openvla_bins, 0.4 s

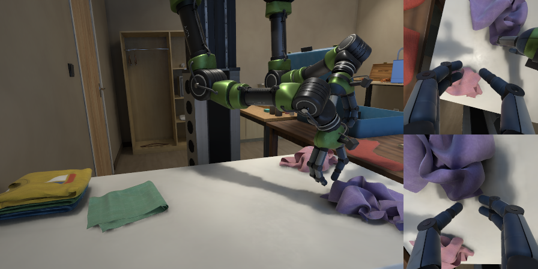R 349 118 709, 4 97 24, -95 11 -30, 28, tips 0 -23 145, 12 22 147, -12 22 147. L 432 -35 790, 8 99 7, -88 10 -46, 30, tips 0 24 145, 12 -23 147, -12 -23 147. Base. Camera 1149, -4 -97 -24

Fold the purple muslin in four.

130 133 130 128 120 125 46 128 131 127 128 125 127 128 126 127 128 128 128 128 128 128 61 128 128 128 128 128 128 128 128 128 128 128 128
